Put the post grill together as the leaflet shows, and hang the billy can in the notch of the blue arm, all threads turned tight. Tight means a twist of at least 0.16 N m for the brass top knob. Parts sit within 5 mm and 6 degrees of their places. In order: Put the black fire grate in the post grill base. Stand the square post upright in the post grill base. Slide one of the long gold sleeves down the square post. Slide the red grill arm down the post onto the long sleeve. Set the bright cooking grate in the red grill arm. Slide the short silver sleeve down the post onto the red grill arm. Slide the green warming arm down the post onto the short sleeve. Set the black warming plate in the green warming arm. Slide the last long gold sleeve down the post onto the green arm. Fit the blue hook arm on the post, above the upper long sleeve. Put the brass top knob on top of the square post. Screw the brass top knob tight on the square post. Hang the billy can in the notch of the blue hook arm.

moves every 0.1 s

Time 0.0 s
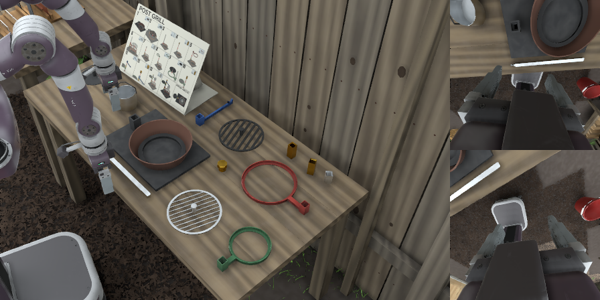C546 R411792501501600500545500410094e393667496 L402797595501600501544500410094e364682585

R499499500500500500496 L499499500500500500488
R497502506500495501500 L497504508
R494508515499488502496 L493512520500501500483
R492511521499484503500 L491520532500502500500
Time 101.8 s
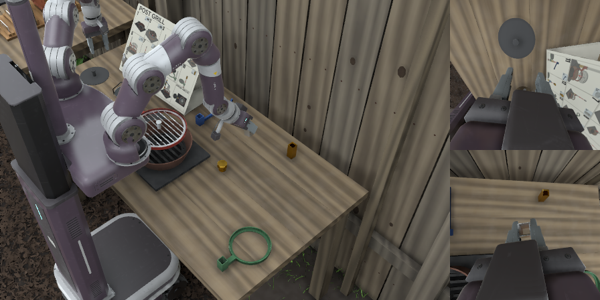C546 R520813579549579536577479440024e476700548 L370816695499600500589501545050e368704652

R456485517505481505500
R456486517505481505500
R456486517506481505500
R456485516506481505500
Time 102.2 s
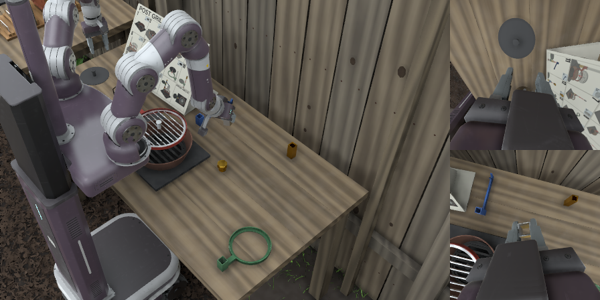C546 R501807586532579553592488462024e470694546 L370816695499600500589501545050e368704652

R457485515506481505500
R458485515506482506500
R458486514505481506500
R459486513505481505500
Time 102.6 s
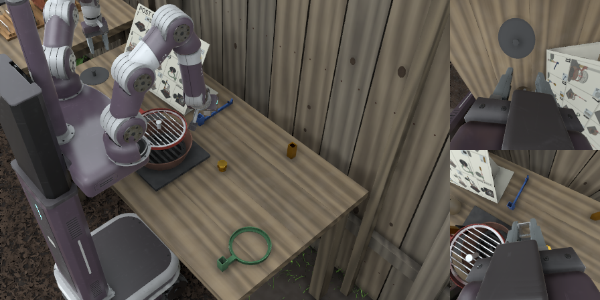C546 R483801593511576564599497487024e465690546 L370816695499600500589500545050e368704652

R461486512505481504500
R462487512505481504500
R463487511504481504500
R464487510503480503500e490497503
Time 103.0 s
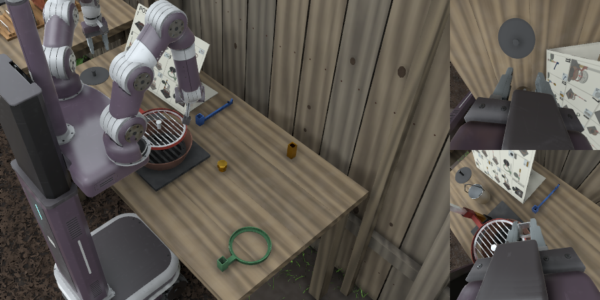C546 R467796598488572568599503514024e461687547 L370816695500600500589500545050e368704652

R465488509503480503500e490498504
R466488509503480502500e492498505
R468488508503481501500e491497506
R469489508502481501500e491498506
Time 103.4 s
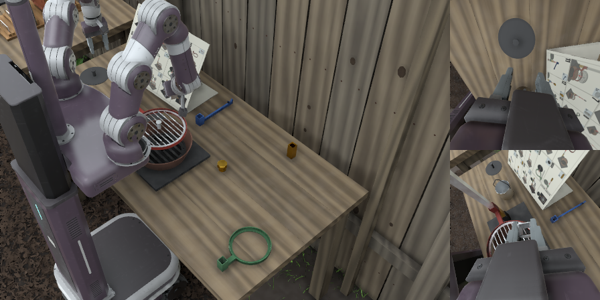C546 R452791602468570564591504542024e456685548 L370816695500600500589500545050e368704652

R469489508502480500500
R467488508503481499500
R467488508503484499500
R478491505503490499500
